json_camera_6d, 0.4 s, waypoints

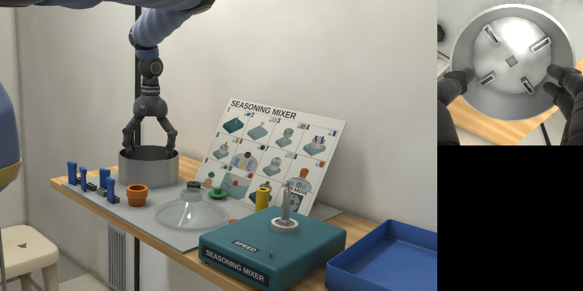R -221 11 1555, -4 97 25, -97 -10 21, 108, tips 0 -66 177, 15 65 178, -15 65 178. Base. Camera 523, 5 -97 -25
{"arm": {"position": [-0.221, 0.011, 1.555], "rotation": [-0.225, 0.231, -0.947, -0.973, -0.098, 0.208], "gripper": 0.108, "thumb": [0.000, -0.066, 0.177], "index": [0.015, 0.065, 0.178], "middle": [-0.015, 0.065, 0.178]}, "base": [0.000, 0.000, 0.000]}

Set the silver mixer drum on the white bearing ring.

{"arm": {"position": [-0.221, 0.016, 1.556], "rotation": [-0.225, 0.233, -0.946, -0.973, -0.097, 0.207], "gripper": 0.108, "thumb": [0.000, -0.066, 0.176], "index": [0.015, 0.064, 0.178], "middle": [-0.015, 0.064, 0.178]}, "base": [0.000, 0.000, 0.000]}
